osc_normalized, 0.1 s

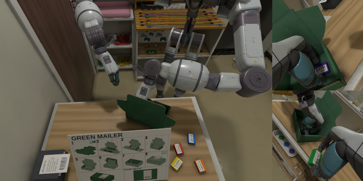R 602 -280 151, -1 0 -100, 62 78 0, 28, tips 21 25 153, 22 91 154, 9 55 79. L 658 -89 56, 0 0 -100, -100 -3 0, 25, tips 21 -27 153, 22 -89 154, 9 -56 78. Base. Camera 1091 73 818, -56 -24 -79, -40 91 1

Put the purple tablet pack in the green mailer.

[0.000, 0.000, 0.000, 0.000, 0.000, 0.000, 0.78, 0.000, 0.000, 0.000, 0.000, 0.000, 0.000, 0.000, 0.000, 0.000, -0.046, 0.055, 0.115, -0.004, -0.005, -0.041, 0.52, 0.000, 0.006, 0.000, 0.000, 0.000, 0.000, 0.000, 0.006, 0.025, 0.000, 0.000, 0.000]
